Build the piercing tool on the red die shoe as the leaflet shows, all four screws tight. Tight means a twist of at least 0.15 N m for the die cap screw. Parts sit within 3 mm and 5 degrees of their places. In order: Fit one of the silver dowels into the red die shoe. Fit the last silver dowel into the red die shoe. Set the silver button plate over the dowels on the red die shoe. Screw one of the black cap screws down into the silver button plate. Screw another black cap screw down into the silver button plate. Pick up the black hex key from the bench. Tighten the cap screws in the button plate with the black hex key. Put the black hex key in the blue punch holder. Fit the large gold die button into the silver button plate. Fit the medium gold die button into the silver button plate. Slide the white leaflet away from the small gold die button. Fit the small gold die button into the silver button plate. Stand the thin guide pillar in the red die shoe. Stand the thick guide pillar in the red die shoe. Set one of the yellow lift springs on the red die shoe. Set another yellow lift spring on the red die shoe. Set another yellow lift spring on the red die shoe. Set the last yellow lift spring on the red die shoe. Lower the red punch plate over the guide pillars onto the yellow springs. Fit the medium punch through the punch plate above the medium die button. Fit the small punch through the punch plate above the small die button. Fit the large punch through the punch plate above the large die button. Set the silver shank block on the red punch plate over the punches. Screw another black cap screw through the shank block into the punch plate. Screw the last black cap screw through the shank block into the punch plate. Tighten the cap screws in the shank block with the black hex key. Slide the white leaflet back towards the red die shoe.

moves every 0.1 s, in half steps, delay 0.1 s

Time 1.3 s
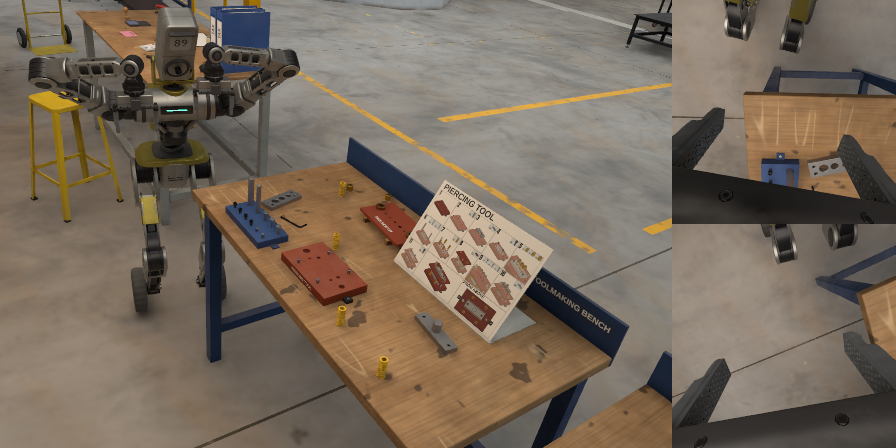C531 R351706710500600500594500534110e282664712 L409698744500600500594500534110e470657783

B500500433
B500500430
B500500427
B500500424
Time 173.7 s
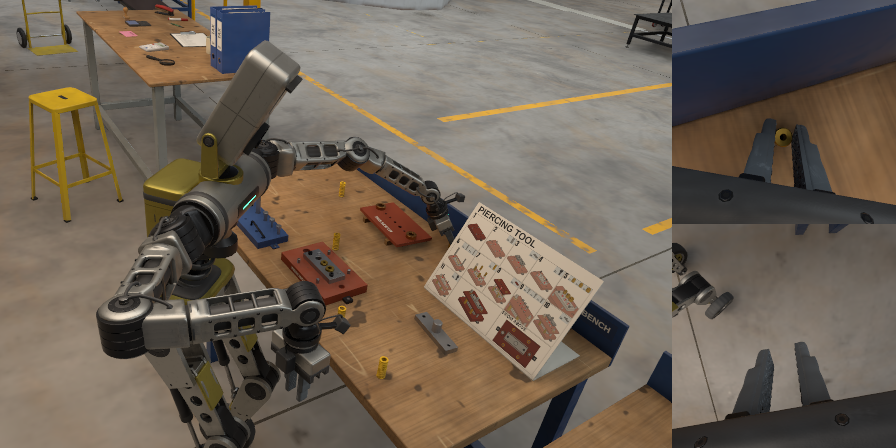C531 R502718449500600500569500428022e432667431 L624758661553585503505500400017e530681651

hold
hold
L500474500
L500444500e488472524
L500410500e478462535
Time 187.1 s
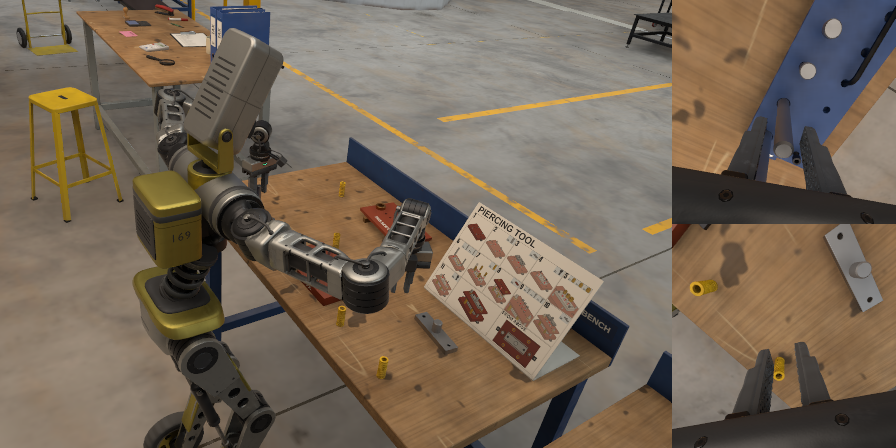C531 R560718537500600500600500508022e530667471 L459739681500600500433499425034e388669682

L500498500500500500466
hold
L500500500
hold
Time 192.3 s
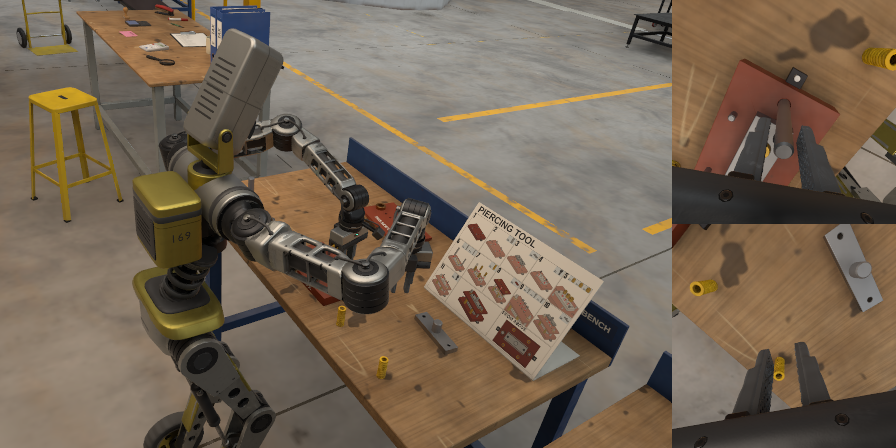C531 R560718537500600500600500508022e530668471 L530738586499600500433500425028e481663635

L500478500
L498452502
L489430517
L474424534500500500512
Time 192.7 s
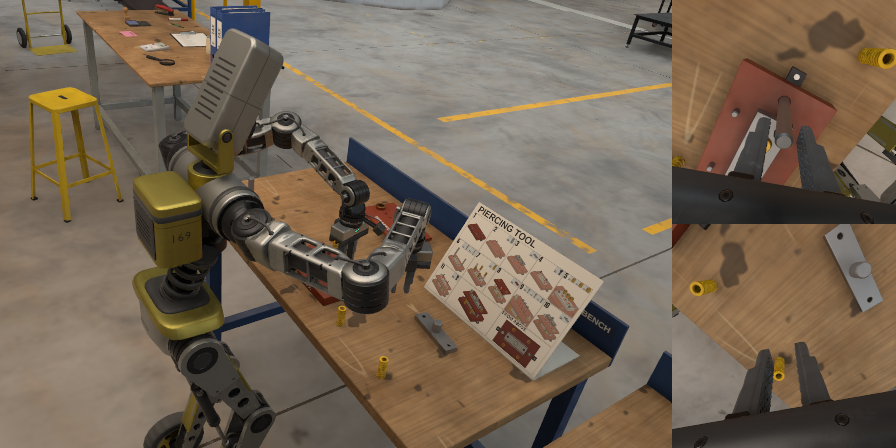C531 R561718537500600500600500508022e530668471 L530733586500600500433500425028e480660635

L451442565
L433470591
L423488601
L421494603e415482592
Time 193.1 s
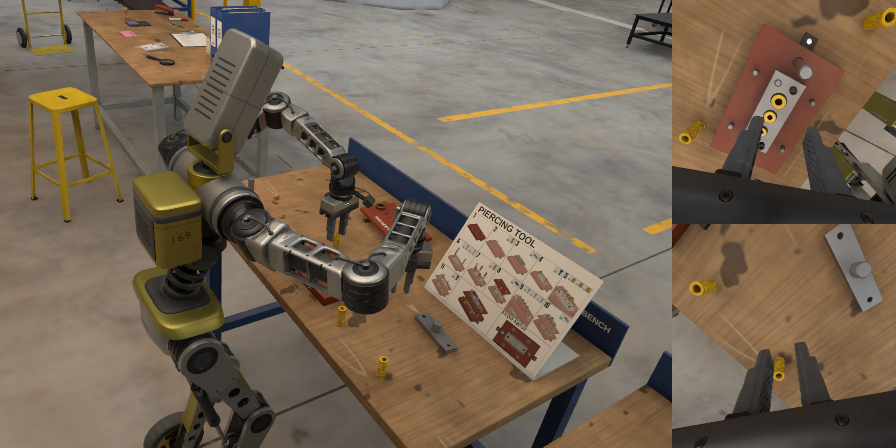C531 R560718537500600500600500508022e530668471 L520721600500600500433500425040e470651650

L423496605e408486583
L423498605
L421498605
L421498605
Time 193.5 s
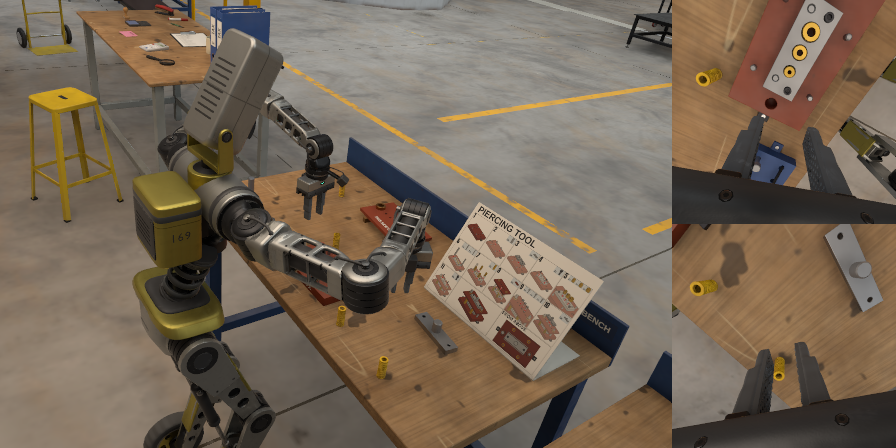C531 R560718537500600500600500508022e530668471 L503719623500600500433500425040e450649669

L423498605
L423498605e381518538
L421498605e376522527
L421498605e378532517
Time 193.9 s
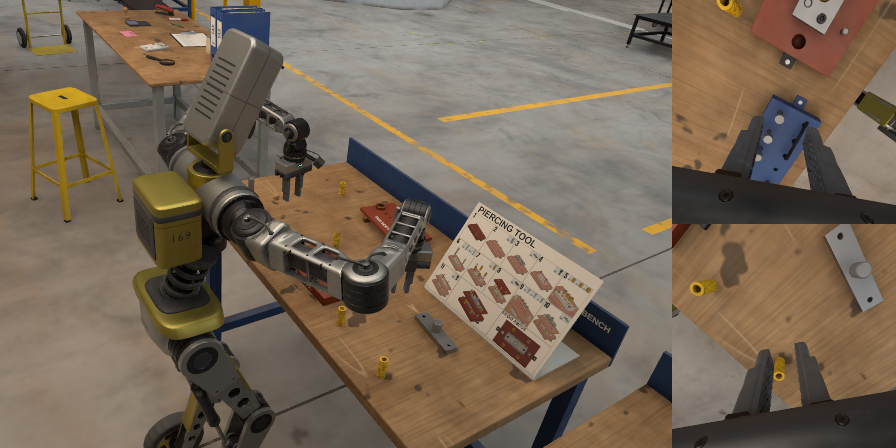C531 R560718537500600500600500508022e530667471 L485719646500600500433500425040e423652681

L421498605e384538506
L423498605e391542497
L423498605e403544489
L423500605e416540483
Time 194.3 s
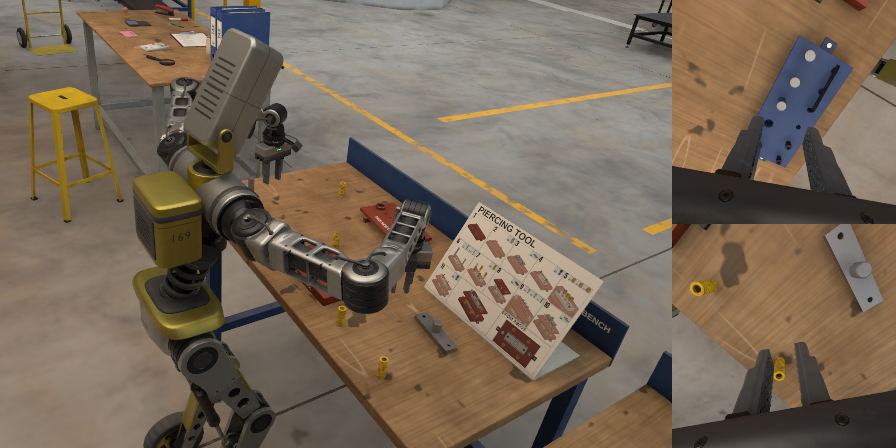C531 R560718537500600500600500508022e530668471 L468718669500600500433500425040e397661683

L428512596
L441526582
L461538555
L480540527
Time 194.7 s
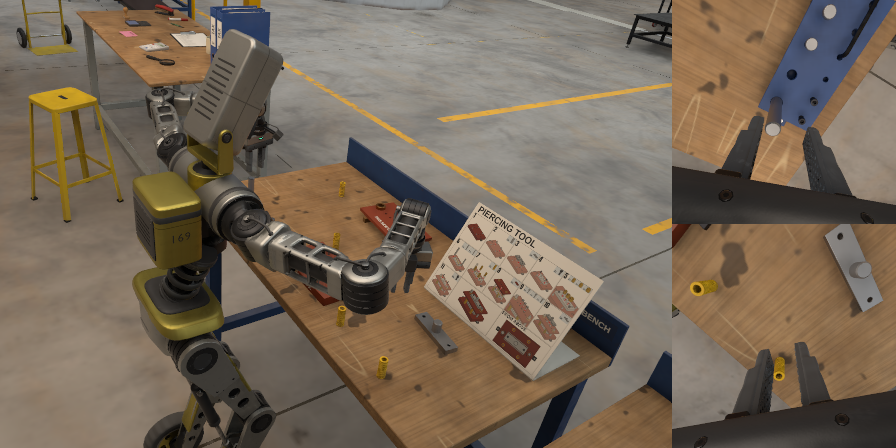C531 R560718537500600500600500508022e530668471 L453720689500600500433500425040e381670679

L492526511
hold
hold
hold
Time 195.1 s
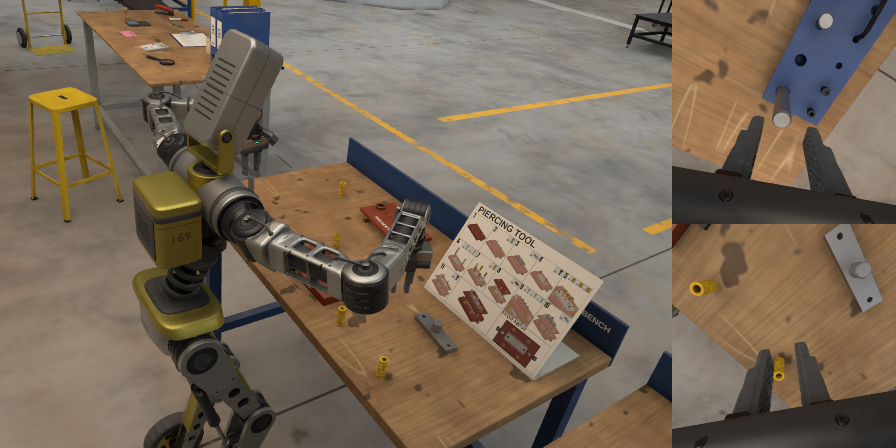C531 R560718537500600500600500508022e530668471 L450726693500600500433500425040e380672678

L502514500
L502530502500500498500
L502540502
L502542500
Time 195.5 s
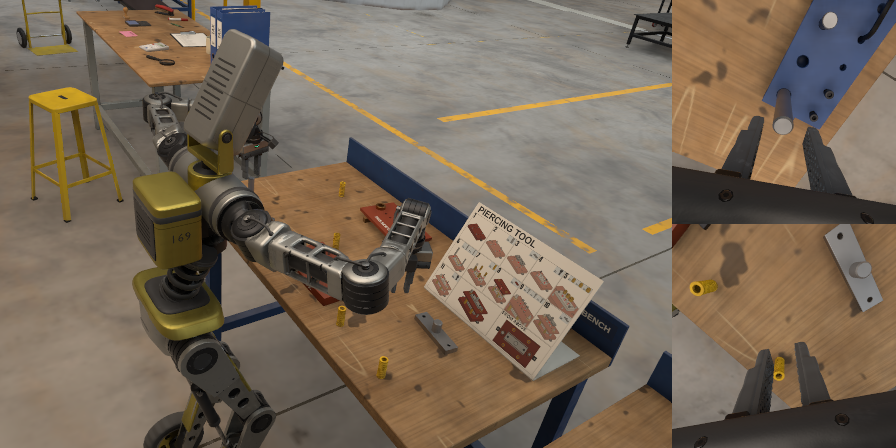C531 R560718537500600500600500508022e530668471 L450730693500600500433501425040e380672679

L502540500
L500532502
L500516500
L500506500
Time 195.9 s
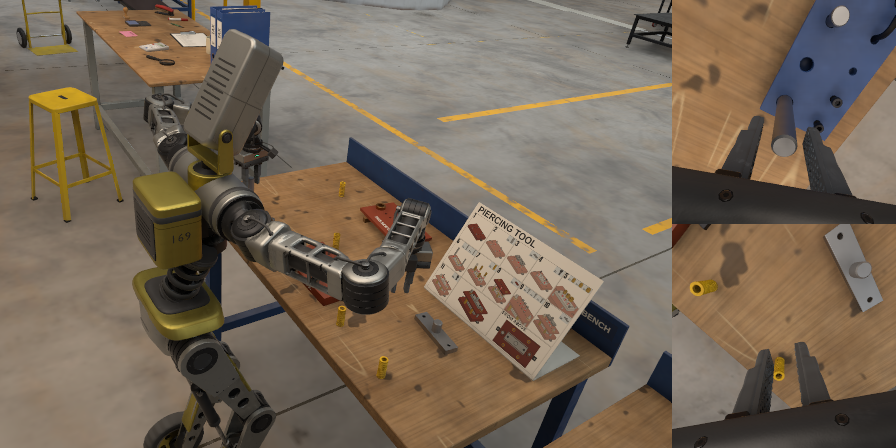C531 R560718537500600500600500508022e530668471 L451738693500600500433500425040e380673679

hold
hold
L500498500500500500461
hold
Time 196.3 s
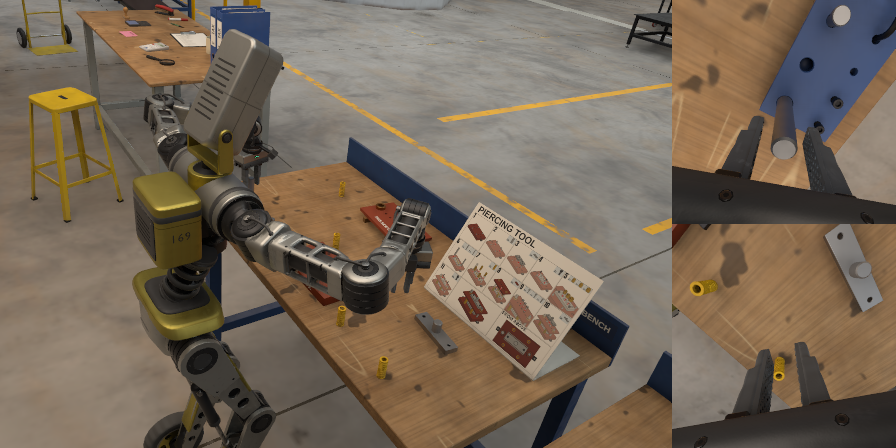C531 R560718537500600500600500508022e530668471 L451738693500600500433500425040e380673679

hold
hold
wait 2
L500478500
L503454496
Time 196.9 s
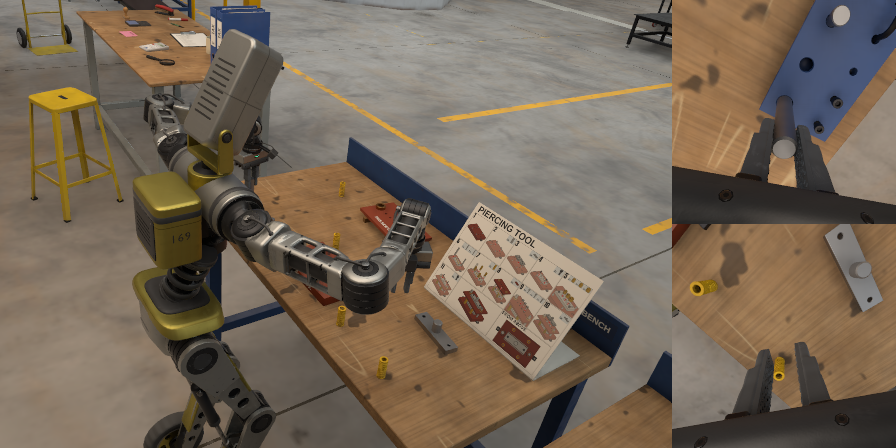C531 R560718537500600500600500508022e530668471 L451738693500600500433500425021e380673679

L513428484
L528416466
L550432439e538464514
L568458416e562450518
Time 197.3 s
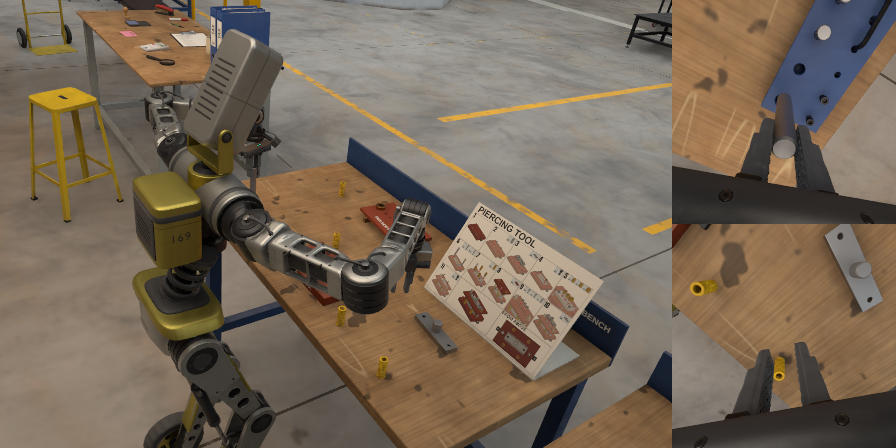C531 R560718537500600500600500508022e530668471 L454724689500600500433501425021e382671679

L576480405
L576492403
L578498401
L578500401e608458499
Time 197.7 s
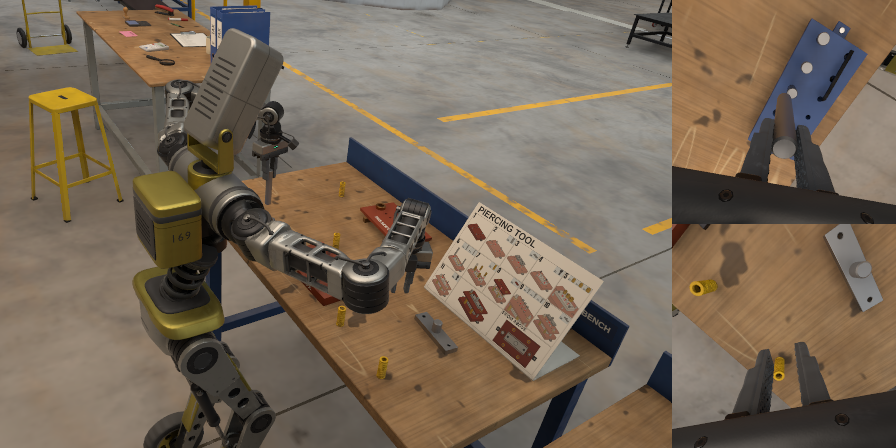C531 R560718537500600500600500508022e530668471 L469719669500600501433501425021e399660683

L578500401e613460489
L578498401e617468480
L580502401e618476470
L578510405e615486461
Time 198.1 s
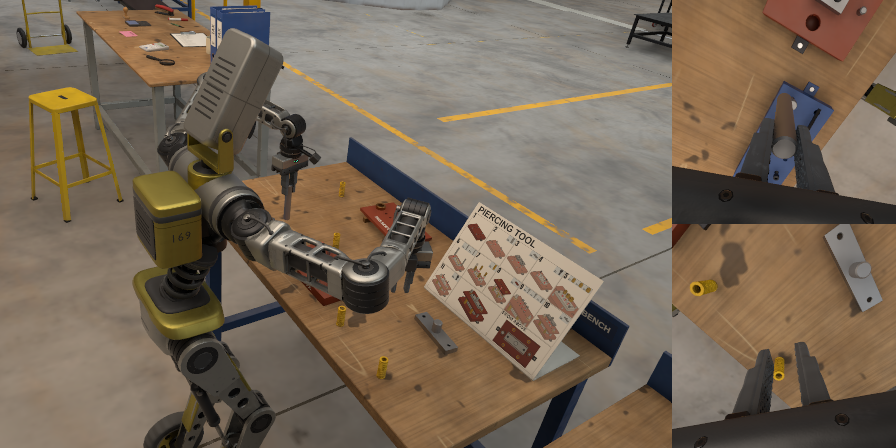C531 R561718537500600500600500508022e530667471 L486719648500600501433501425021e424652681

L565524421e597498463
L550538439e574508469
L530546466
L512542486
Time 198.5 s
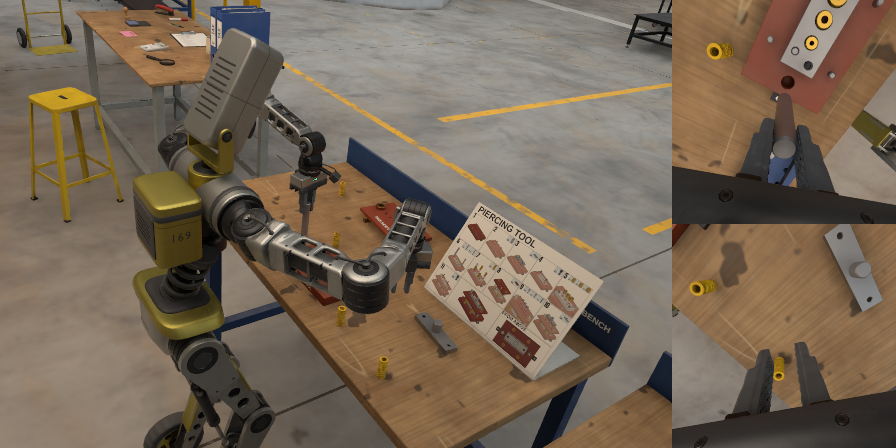C531 R561718537500600500600500508022e530667471 L500724630500600501433500425021e446651673

L505524497
L502506500
hold
hold
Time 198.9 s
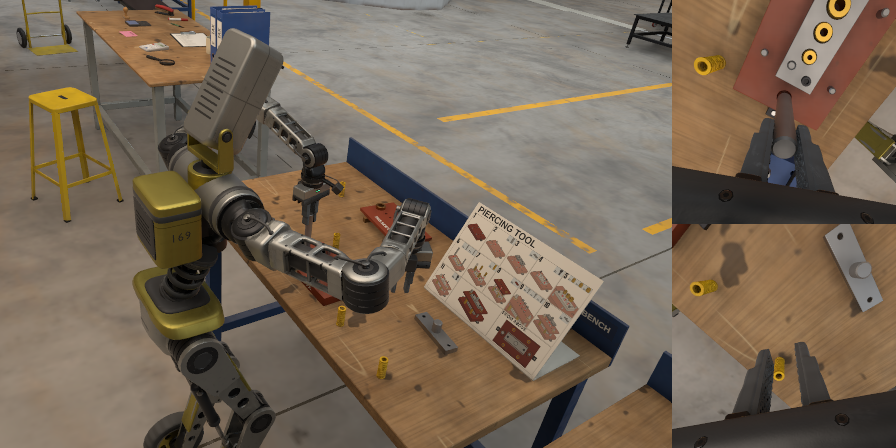C531 R560718537500600500600500508022e530667471 L502730628500600500433501425021e449654672

L500500500
L500504500
L500508500
L502508500
L502508500
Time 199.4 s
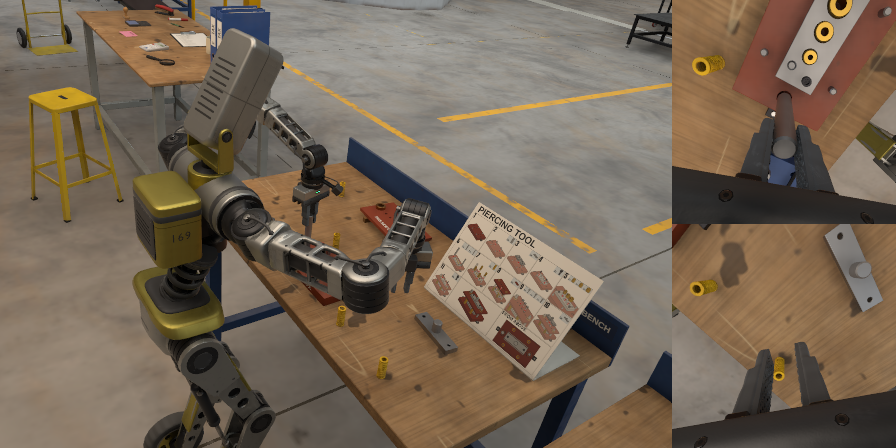C531 R561718537500600500600500508022e530667471 L502731628500600500433501425021e449654672

L500508500
L500508500
L500508500
L500510500500500500500
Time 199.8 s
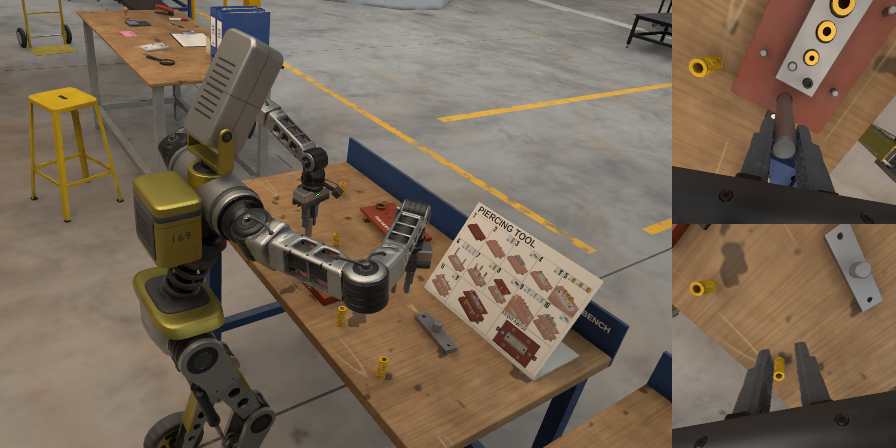C531 R560718537500600500600500508022e530667471 L502734628500600500433500425021e450656672

L500510500
L500508500
L500506500
L500508500
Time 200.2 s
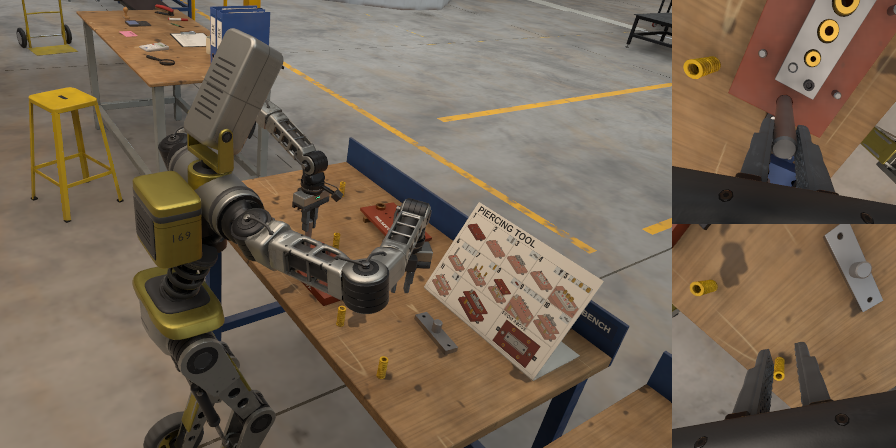C531 R561718537500600500600500508022e530667471 L502736628500600500433500425021e451657672

L500508500
L500506500
hold
L500502500500500500512
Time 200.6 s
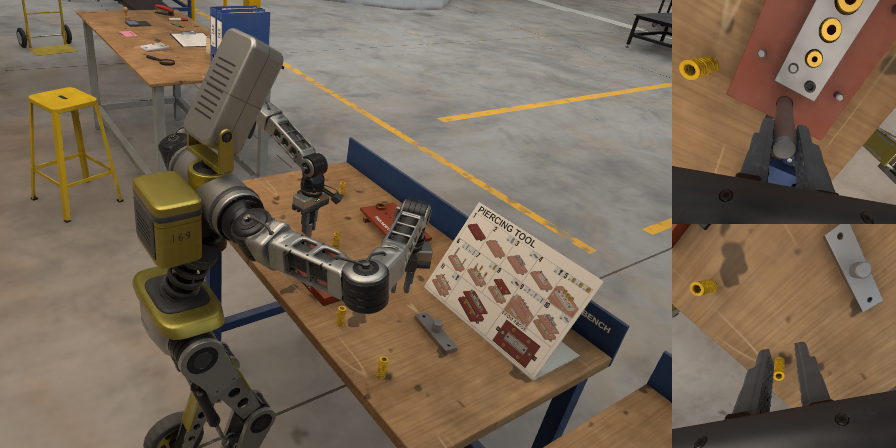C531 R560718537500600500600500508022e530667471 L502738628500600500433500425021e451658672

hold
hold
hold
hold
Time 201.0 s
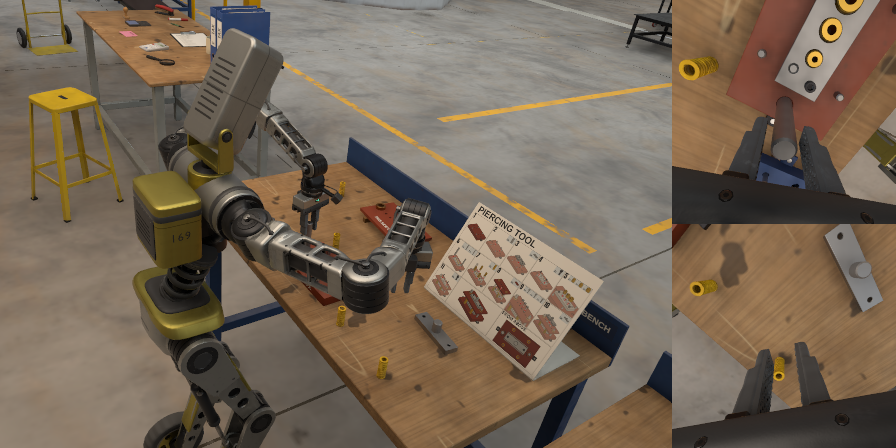C531 R560718537500600500600500508022e530667471 L502738628500600500433500425033e451658672

hold
L500474500
L504448503
L522436516
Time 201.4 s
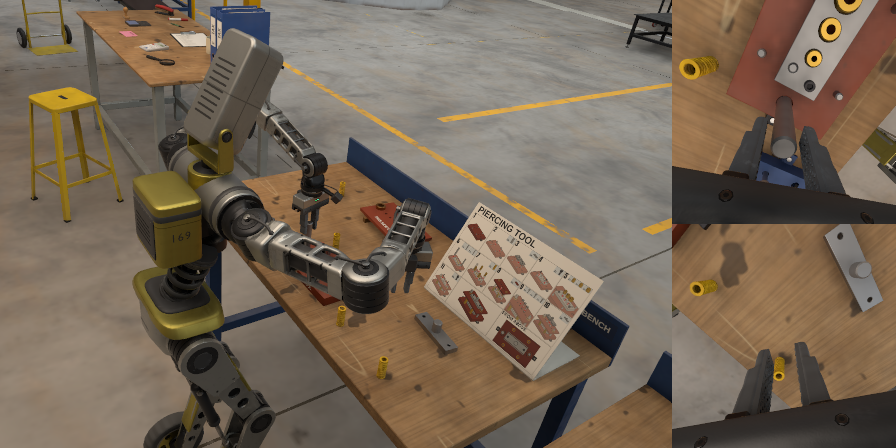C531 R561718537500600500600500508022e530668471 L502736628500600500433500425033e450657672

L545442533500502500514
L571484552e522504487
L587532562e541532482
L578564555e546548481
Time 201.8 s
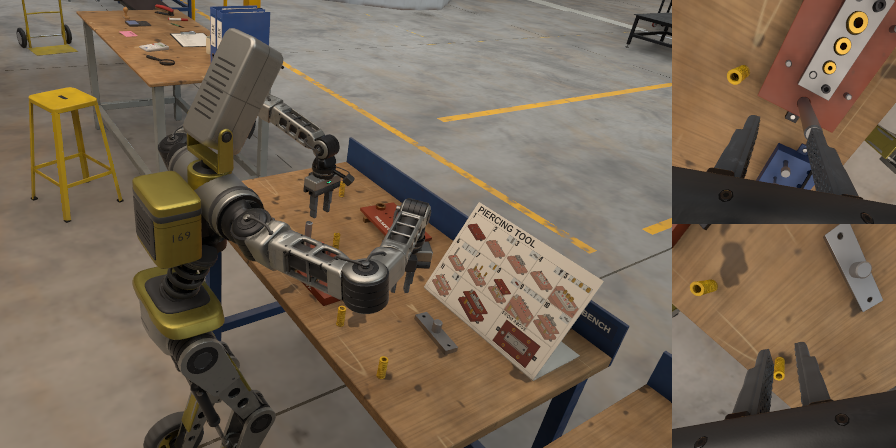C531 R560718537500600500600500508022e530667471 L512726635500600500433500426047e451654671

L558574542500500500500e537550484
L533568523
L513556510
L504534503
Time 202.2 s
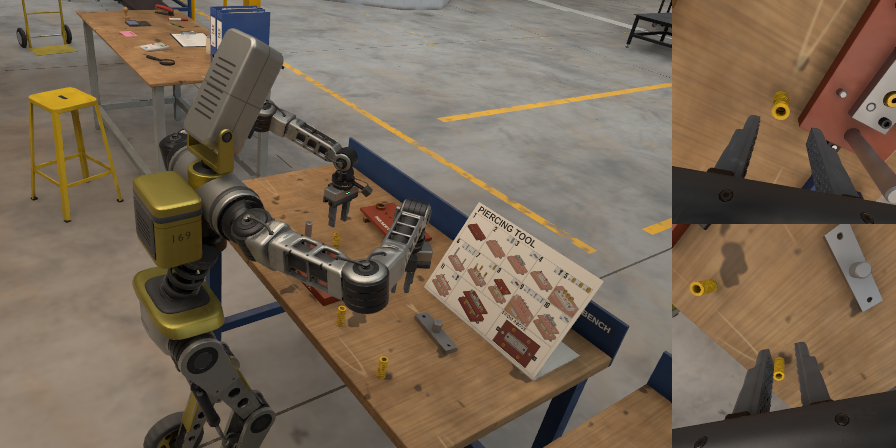C531 R561718537500600500600500508022e530667471 L525740644499600500433499426047e460665667

hold
hold
hold
L500518500
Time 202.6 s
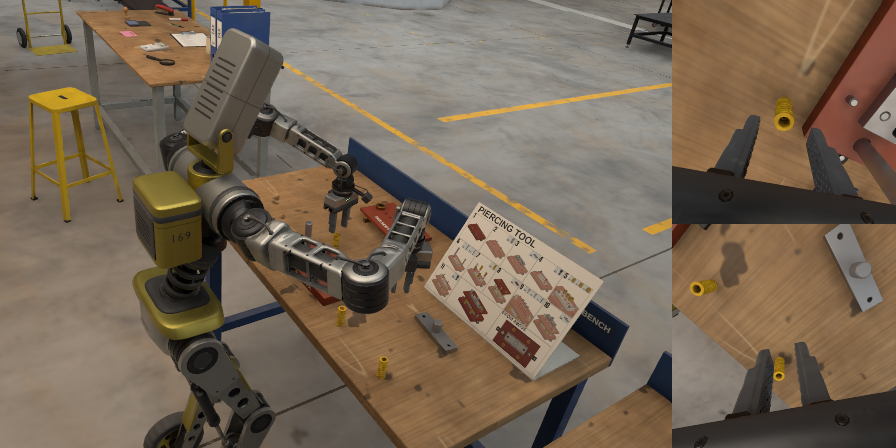C531 R560718537500600500600500508022e530667471 L526744645500600500433500426047e461667667

L500534500
L500540500
L500536500
L500522498
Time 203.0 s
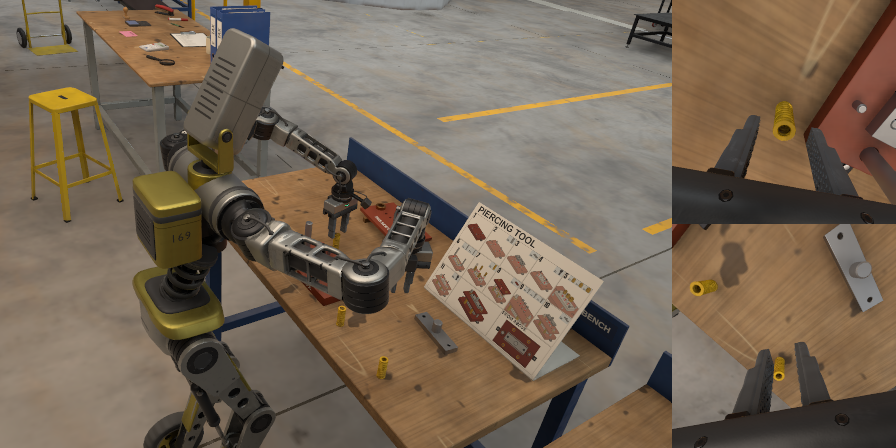C531 R560718537500600500600500508022e530667471 L526750645500600500433500426047e461670666

hold
L500500500
L500500500498500500460
L500500500498500500460
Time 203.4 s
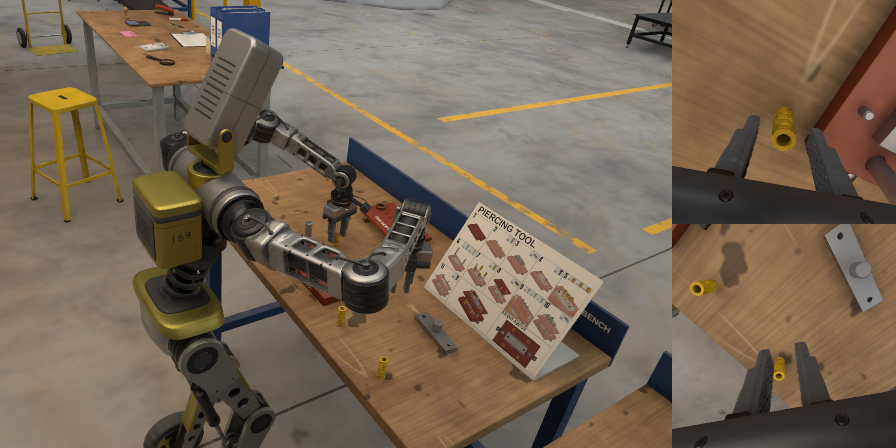C531 R560718537500600500600500508022e530667471 L526753644500600500433500426047e462672666

L500500500500500500460
L500500500500500500490
L500500500500500500490
L500500500500500500490
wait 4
L498480498
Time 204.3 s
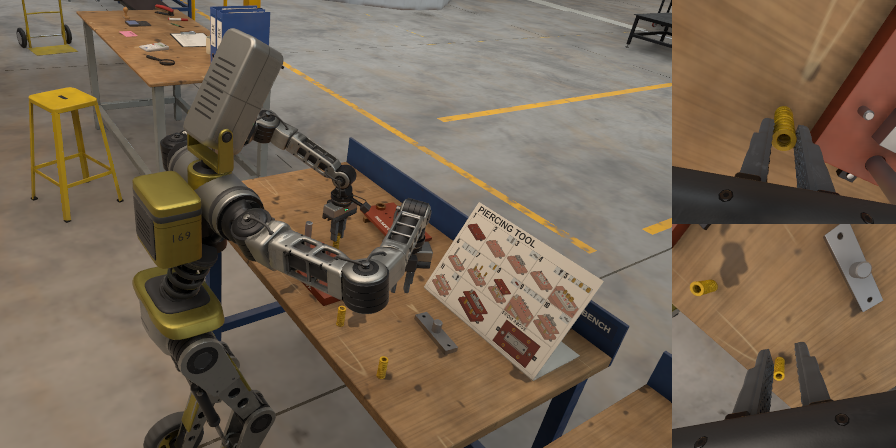C531 R560718537500600500600500508022e530667471 L526753645500600499433500426021e462672666

L497460491
L491442468
L481434440
L477442426
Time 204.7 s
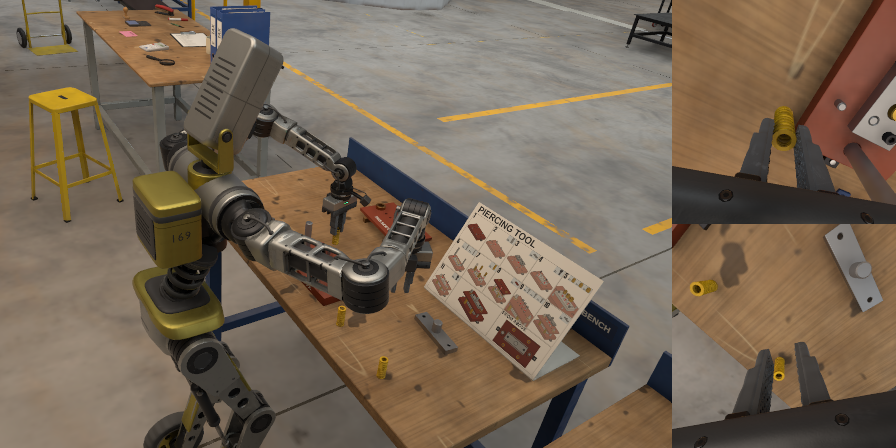C531 R560718537500600500600500508022e530667471 L524743639500600499433500426021e461667667

L478464422e509464483
L484498447
L492524476
L497522493
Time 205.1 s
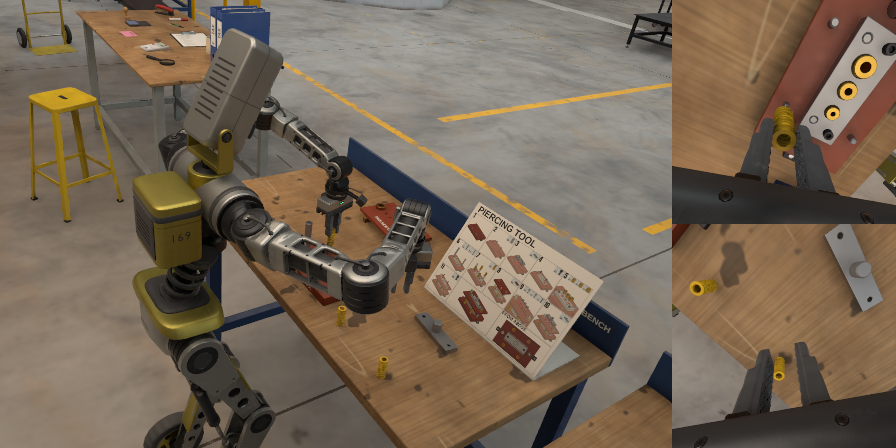C531 R560718537500600500600500508022e530667471 L520738626500600500433500426021e462660664

L500508498
hold
hold
hold
L500504502500500498500
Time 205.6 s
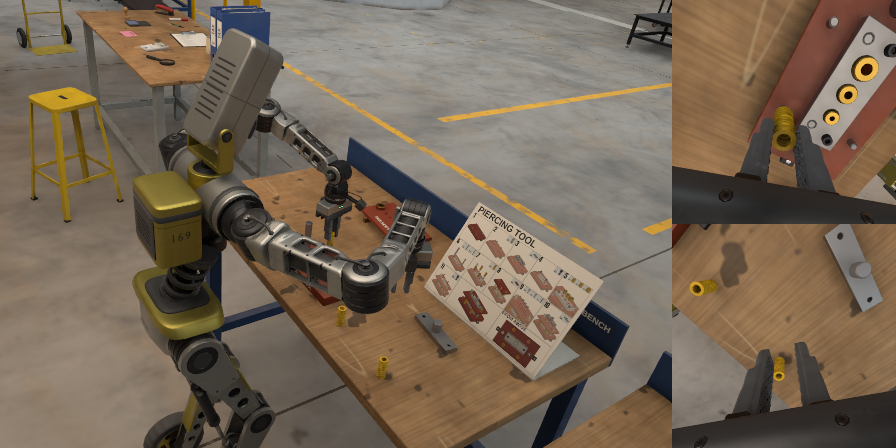C531 R560718537500600500600500508022e530667471 L520741625500600499433500426021e463662663

L500508500
L500510500498500498500
L500510500
L500510502
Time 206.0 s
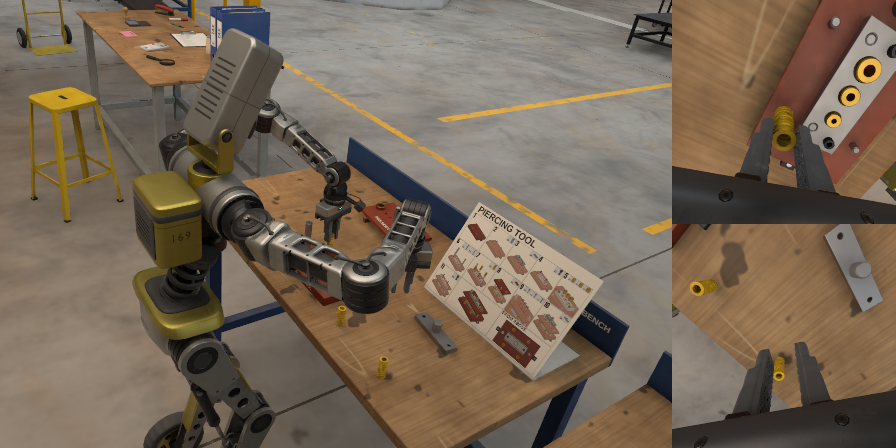C531 R560718537500600500600500508022e530668471 L520742626502600499433500426021e463663664

L500512500
L500512500
L500510500
L500508500
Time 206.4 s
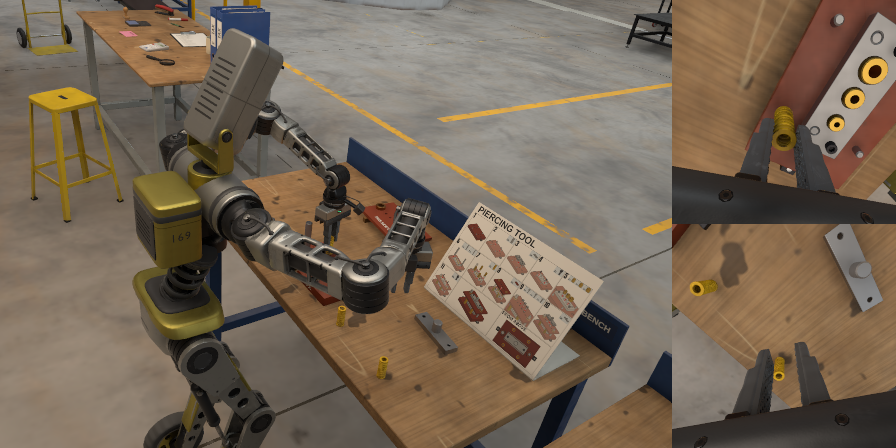C531 R560718537500600500600500508022e530668471 L520745626501600499433500426021e463664664

L500508500
L500506500
L500504500500500500512
hold
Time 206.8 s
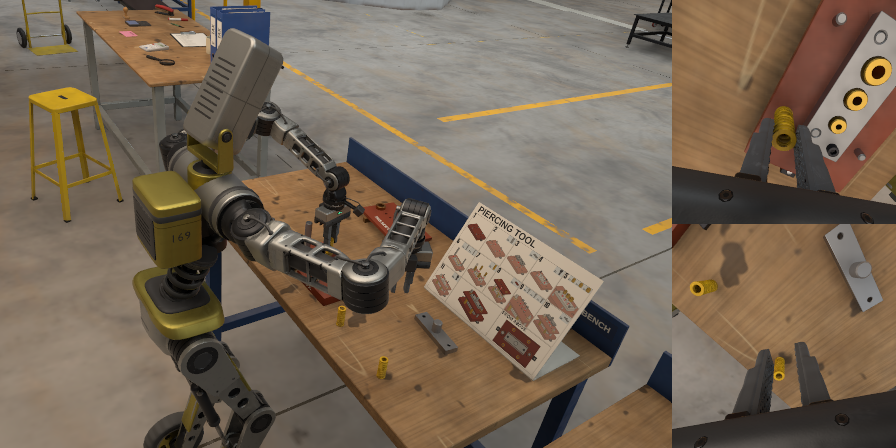C531 R560718537500600500600500508022e530667471 L520746626502600499433500426024e463665664

hold
hold
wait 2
R487510506500500500524 L500476500
R471524516 L497452504500498500500
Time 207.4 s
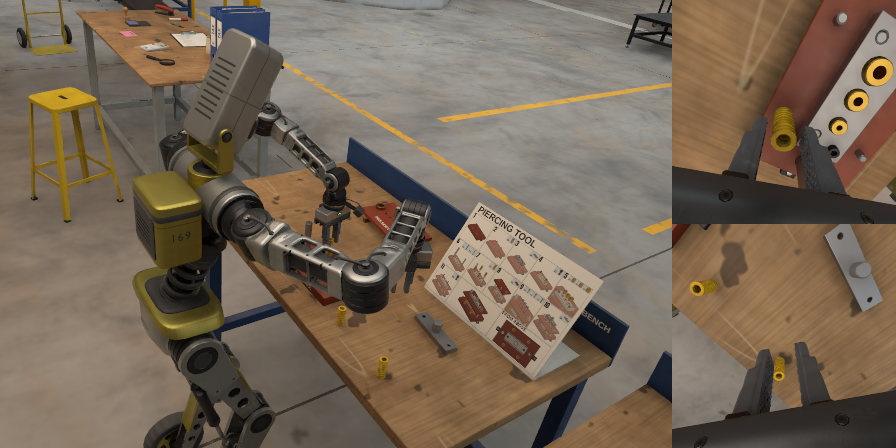C531 R560718537500600500600500508022e530668471 L520746626501600499433500426033e463665664

R452540525500502500500 L488432526500486500500
R434552534 L474424553500476500500
R425560541500502500500 L459438581500472500500
R423564540500502500500 L448458599500472502500
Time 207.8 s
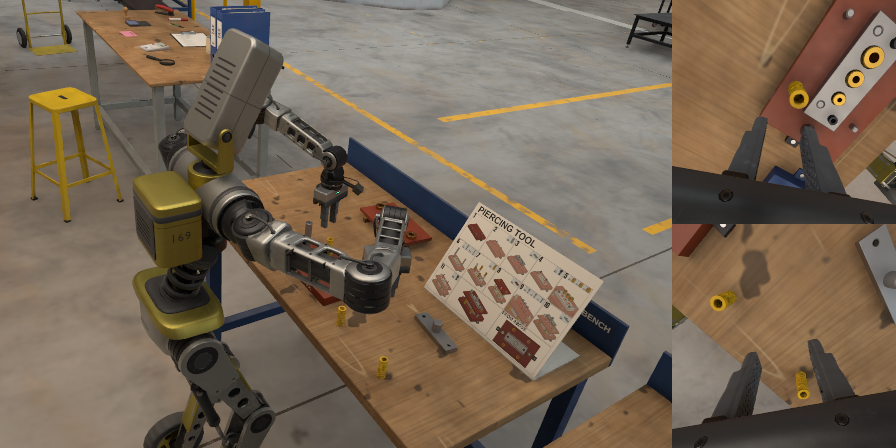C531 R548728543500600500600500507046e532669473 L516731634502600499442501418033e456658668

R425562539500502500500 L439468604500474502500e412482543
R432556536 L432468601502474502500
R447542526502502500500e522498540 L425466593502472502500
R465526517e514498527 L417468588500472502500
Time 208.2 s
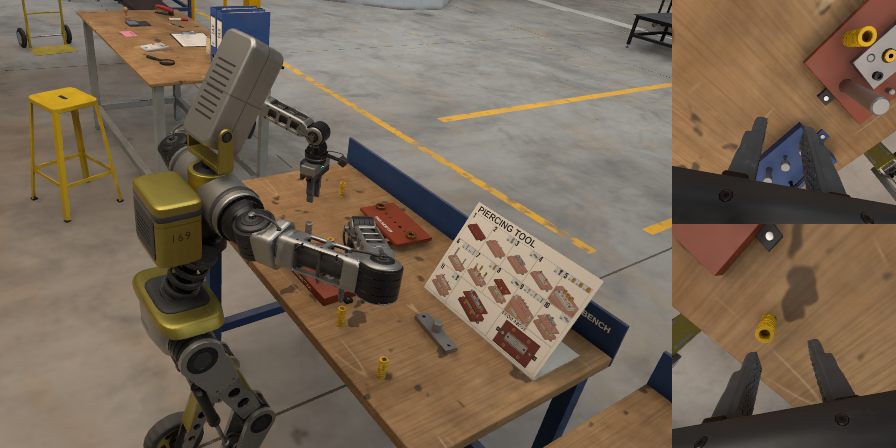C531 R532742551500600499600500506046e537670481 L502723656501600500461500408033e437654678

R484512510 L410468583500472500500
R495504503500500500500 L405468576500472500500
L401468565500472502500
L396472558502474502500
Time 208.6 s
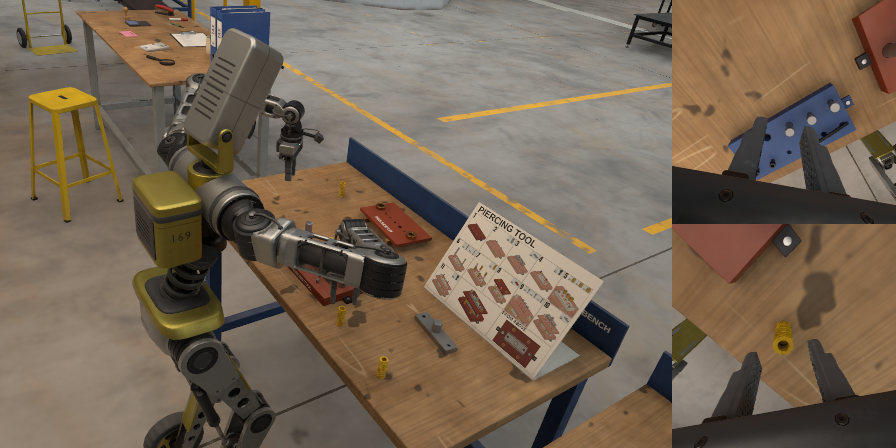C531 R529744553500600500600500505046e540670484 L481716674502600499482500402033e412655683

L399486551502472502500
L412502543500472502500
L445522528500478502500
L476534512502486502500
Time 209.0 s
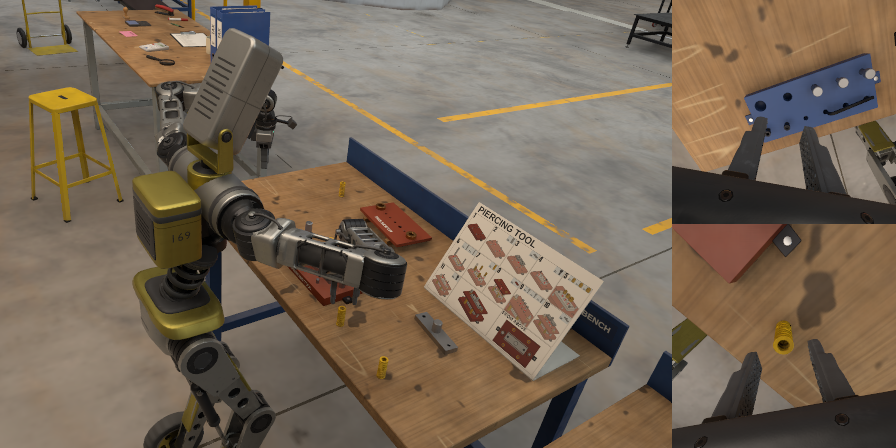C531 R529744553500600500600500505046e540670484 L461714685502600499503499400033e390663681

L493524503
L498508500500498502500
L500500500
hold
